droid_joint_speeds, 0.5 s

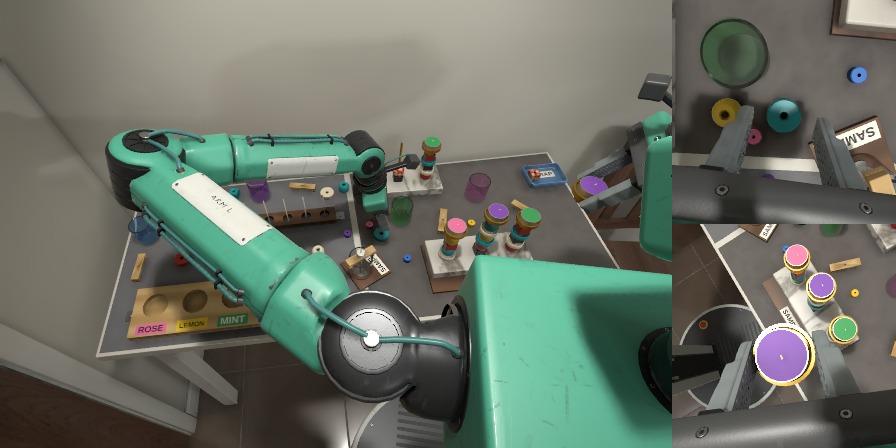R joints 125 46 -98 135 -63 56 5, 369 -54 339, 7 49 -87, 99 -13 0, 46. L joints 101 62 -119 121 91 -57 155, 481 251 78, 4 -26 -96, -99 -15 0, 49. Torso joints 634. Base. Camera -59 250 788, 57 13 -81, 15 -99 -4

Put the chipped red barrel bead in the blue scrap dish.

[0.00, 0.00, 0.00, 0.00, 0.00, 0.00, 0.00, 0.70, -0.03, -0.11, 0.19, -0.26, 0.49, -0.33, -1.34, 0.58, 0.000, 0.000, 0.000, 0.000]
